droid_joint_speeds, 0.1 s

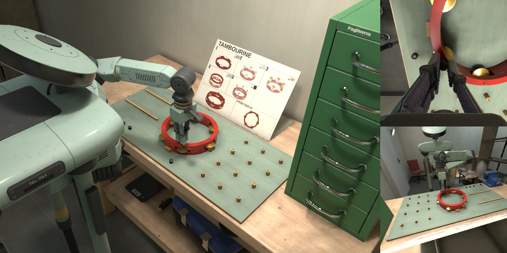R joints -65 111 66 129 59 94 20, 548 -37 91, 0 1 -100, 100 1 0, 12. Torso joints 590. Base. Camera -160 -754 929, 57 55 -62, 70 -71 1

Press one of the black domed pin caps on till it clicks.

[0.00, 0.00, 0.00, 0.00, 0.00, 0.00, 0.00, 1.00, 0.000, 0.000, 0.000, 0.00]
